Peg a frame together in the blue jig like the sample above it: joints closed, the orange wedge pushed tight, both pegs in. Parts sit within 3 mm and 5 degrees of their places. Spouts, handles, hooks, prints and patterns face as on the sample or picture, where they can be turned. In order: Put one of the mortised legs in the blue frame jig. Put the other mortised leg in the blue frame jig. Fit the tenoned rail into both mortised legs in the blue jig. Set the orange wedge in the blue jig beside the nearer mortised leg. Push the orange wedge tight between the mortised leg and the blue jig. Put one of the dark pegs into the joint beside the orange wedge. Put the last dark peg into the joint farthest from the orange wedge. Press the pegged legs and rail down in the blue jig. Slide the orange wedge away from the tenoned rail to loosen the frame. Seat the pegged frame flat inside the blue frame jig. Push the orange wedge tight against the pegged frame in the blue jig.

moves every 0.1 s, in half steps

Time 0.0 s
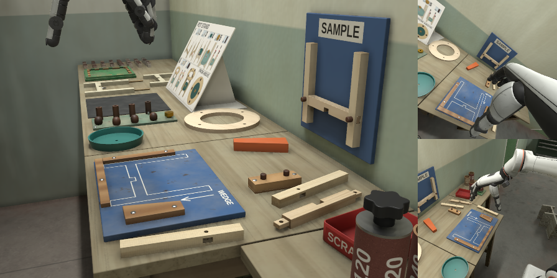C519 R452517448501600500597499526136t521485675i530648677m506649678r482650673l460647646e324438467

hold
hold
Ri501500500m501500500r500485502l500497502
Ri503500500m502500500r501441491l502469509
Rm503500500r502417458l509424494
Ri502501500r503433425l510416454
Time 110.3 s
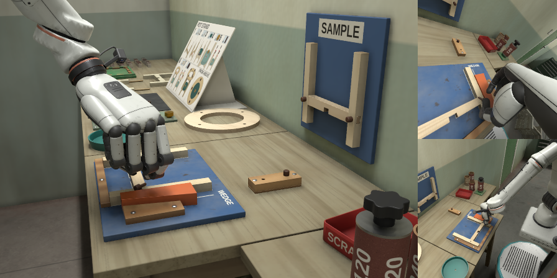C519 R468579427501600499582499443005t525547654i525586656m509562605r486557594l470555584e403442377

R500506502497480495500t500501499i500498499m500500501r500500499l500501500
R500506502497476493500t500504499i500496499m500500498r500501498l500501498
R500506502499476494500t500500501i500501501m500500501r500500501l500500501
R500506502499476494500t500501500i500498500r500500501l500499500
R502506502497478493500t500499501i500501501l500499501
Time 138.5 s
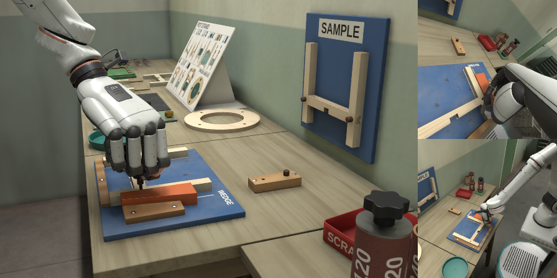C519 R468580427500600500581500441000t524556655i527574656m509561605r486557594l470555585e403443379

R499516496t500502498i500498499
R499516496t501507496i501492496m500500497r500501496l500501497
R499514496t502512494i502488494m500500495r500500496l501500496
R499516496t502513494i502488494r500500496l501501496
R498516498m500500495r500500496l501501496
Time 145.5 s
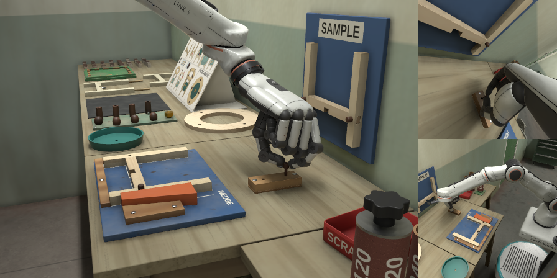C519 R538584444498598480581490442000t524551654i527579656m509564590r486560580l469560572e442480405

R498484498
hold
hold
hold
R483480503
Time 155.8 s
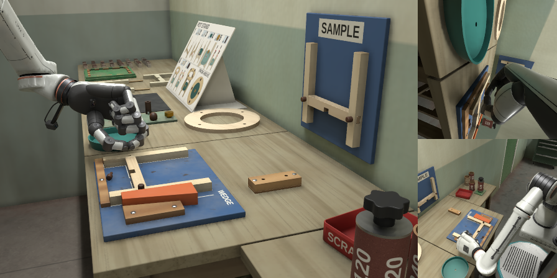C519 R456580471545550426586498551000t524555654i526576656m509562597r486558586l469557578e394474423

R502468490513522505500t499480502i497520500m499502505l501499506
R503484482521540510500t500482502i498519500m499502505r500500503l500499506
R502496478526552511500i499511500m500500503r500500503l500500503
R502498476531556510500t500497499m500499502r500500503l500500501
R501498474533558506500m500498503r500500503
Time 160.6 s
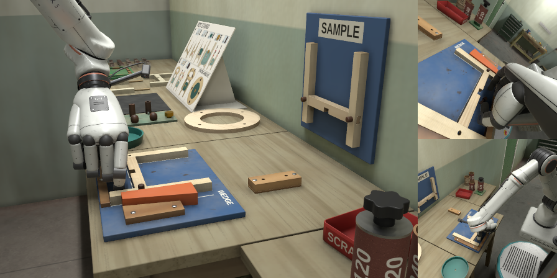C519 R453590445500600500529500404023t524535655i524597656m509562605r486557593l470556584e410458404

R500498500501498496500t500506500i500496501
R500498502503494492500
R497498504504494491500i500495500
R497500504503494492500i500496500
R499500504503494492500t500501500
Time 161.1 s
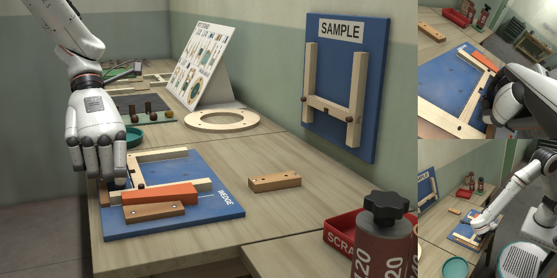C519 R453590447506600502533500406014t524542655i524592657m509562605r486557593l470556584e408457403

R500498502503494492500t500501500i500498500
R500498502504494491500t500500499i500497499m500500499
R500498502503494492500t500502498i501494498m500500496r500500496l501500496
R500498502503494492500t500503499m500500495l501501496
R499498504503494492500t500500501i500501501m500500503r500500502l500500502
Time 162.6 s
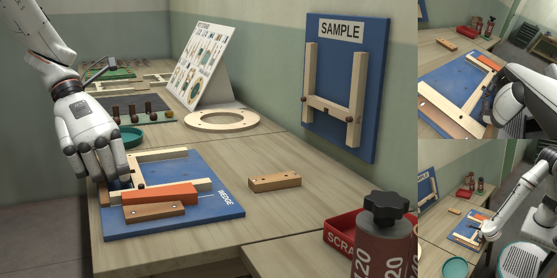C519 R454590450523597511545500411012t524543655i524591657m509562606r486557594l469556585e402454402

R499500496t500503500i500498500
Rt500505500i501495500
Rt500505500i501495500
R500498498i501495500
Rt500502500i500495500
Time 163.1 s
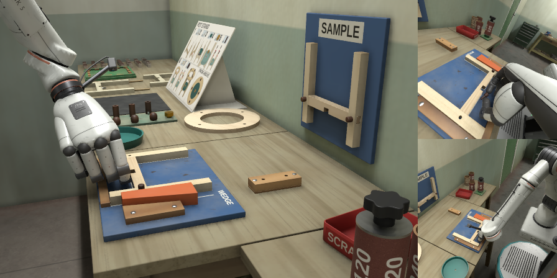C519 R454590450523597511545500411005t524548655i526586657m509562606r486557594l469556585e402454402

Rt500502500i500495500
Rt500503500i500495500
Rt500504500i501494500
Rt500504500i501494500
Rt500504500i501494500
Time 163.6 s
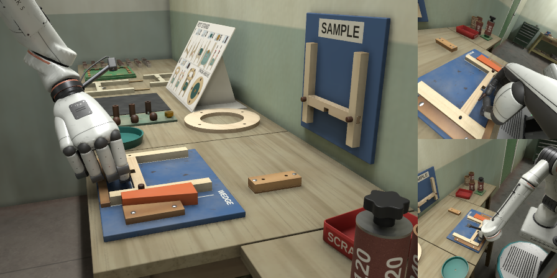C519 R454590450523597511545500411000t524553655i527577657m509562606r486557594l469556585e402454401

Rt500504500
Rt500500499i500498499
Rt500501498i500498498m500500497r499501497l501500498
Rt500502498i500497498m500500496r500500496l501500496
Rm500500495r500500496
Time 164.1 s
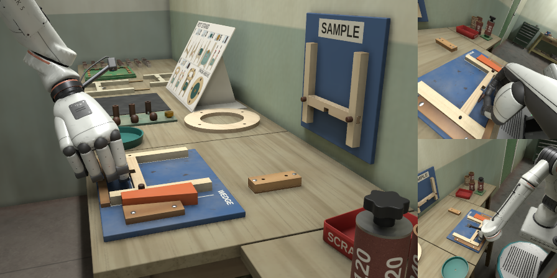C519 R454590450523597511545500411000t524555654i527573656m509562602r486557591l470556582e402454401

Rm500500496r500501497l500501497
Rr500501498
Rt501502500m500500498r500501498
hold
R500496498t500501500
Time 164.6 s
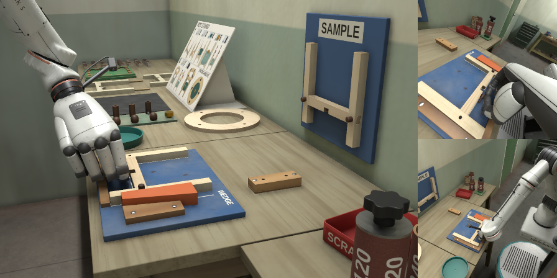C519 R454590450523597511545500411000t524555654i527573656m509562598r486558588l470557580e402454401

R501486494t500497500i499505500m500500502r500500501l501499501
R503478492499502504500t500490502i498513501m500499504r500500503l501499503
R505482493496506509500t500487501i498518501m500499505l501498504
R507492493493508515500t500489501i498513500m499500503r499500503l500500503
R507498493493508517500t501492500m499501503r499500503l500500502
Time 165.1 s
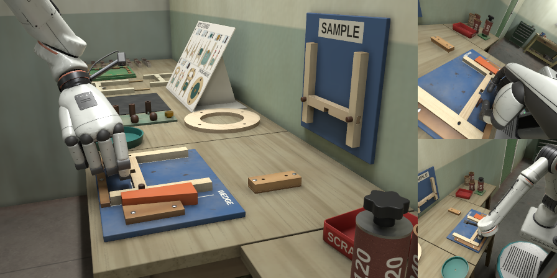C519 R455587448516599507541500409014t523541655i524591657m509562604r486558592l470556584e403453400

R508500491493510517500
R507500493493510517500t501497499i500501500r500499502
R509500494493510517500t502499499
R509498494493508517500t502501499
R510498492495508517500t503503500
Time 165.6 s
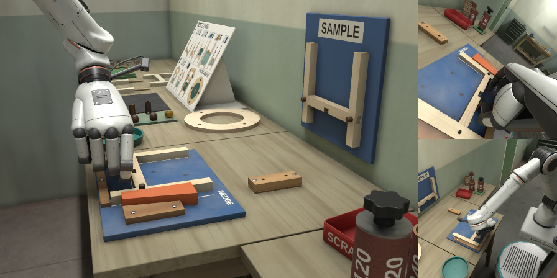C519 R456587446500600500533500406019t523537655i524593657m508562605r486557594l470556585e409456402

R510498492495510517500t503504500
R509500494495510515500
R509500498498506510500t504503499
R505500497499502504500t504503499
R504498499
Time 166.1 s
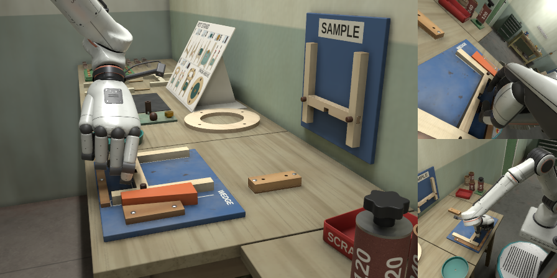C519 R456587445490599497529500404016t523540654i524593657m508562605r486557594l470556585e413459403

Rt504502500
Rt504502500
hold
Rt503500500
Rt499499501
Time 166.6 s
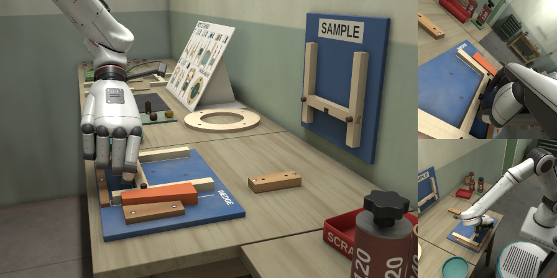C519 R457587445490599497528500404014t527542654i524593657m508562605r486557594l470556585e414459404

Rt498498501
hold
hold
R500500500t499500500
R500502500
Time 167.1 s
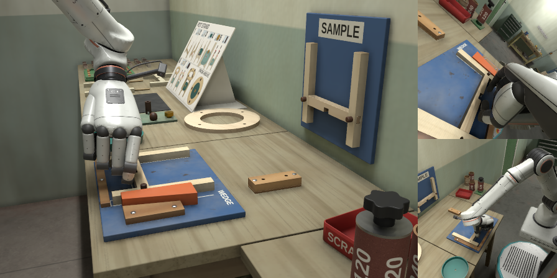C519 R457587445490599497528500404015t525541655i524593657m508562605r486557594l470556585e414459404

R500504500
hold
R500504498
hold
Rt500499501
hold
R498502498
R496502497t501498501
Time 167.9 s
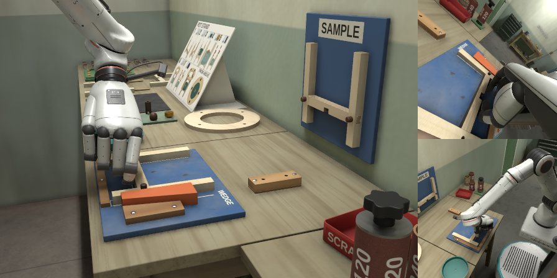C519 R457588446490599498528501404014t524542654i524593657m508562605r486557594l470556585e414459404

R493500495
R491500494
R491502496
R491502496t500499502
R489502494
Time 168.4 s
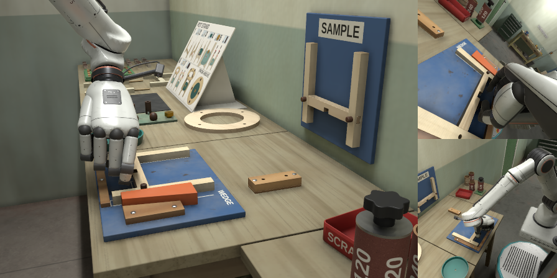C519 R455587445490599498528501404015t525541654i524593657m508562605r486557594l470556585e413459404

R489502494
R489504494t499498502
R489504494
R491504494
R492502497t500499500
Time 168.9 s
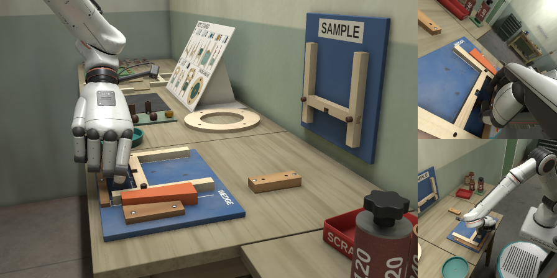C519 R453588444490599498528500404016t524540656i524593657m508562605r486557594l470556585e412458403

R492498497t500501499
R495496495
R495496495
hold
hold
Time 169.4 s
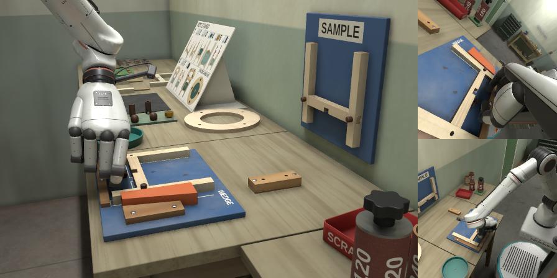C519 R451588444490599497528500404016t524540655i524593657m508562605r486557594l470556585e411457403

hold
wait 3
R505496515504500491500
R513494531506500481500
R517496530506498477500
R517502519506498479500
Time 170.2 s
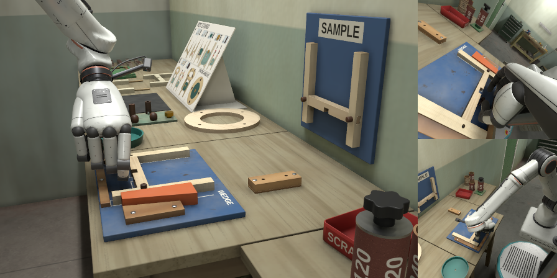C519 R454587449501600500529500404016t524541655i524593657m508562605r486557594l470556585e410458404

R511504506505500487500
R504506501
R500504498
R500502498
R500502498
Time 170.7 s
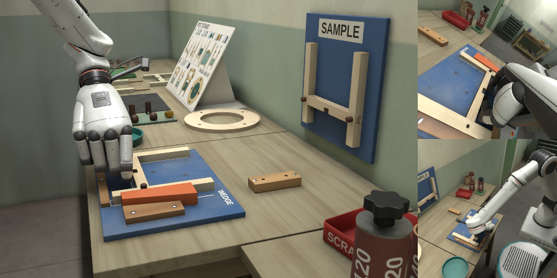C519 R456589450507600502529500404015t524541655i524593657m508562605r486557594l470556585e409458405

hold
Rt501500500
hold
hold
R496500497
R492500497
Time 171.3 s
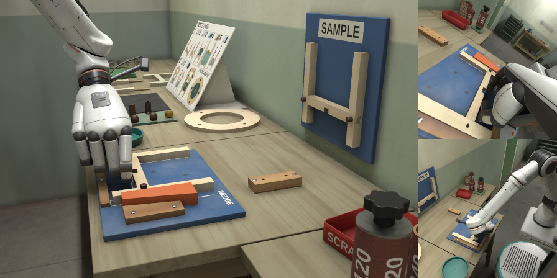C519 R456589450507600502529500404015t525541654i524593657m508562605r486557594l470556585e409458405

R492500497t500499501
R492500499
R492500499
R492500499
R492500499
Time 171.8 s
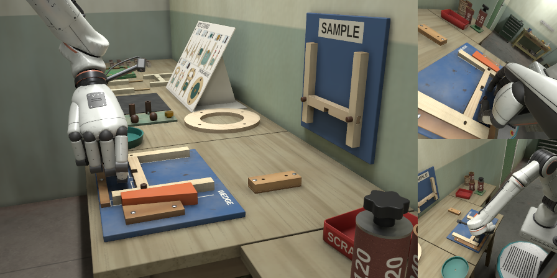C519 R454589450507600502529500404015t525541655i524593657m508562605r486557594l470556585e408458405

R492500499
R494496499
R494492501
R491490506
R490492510
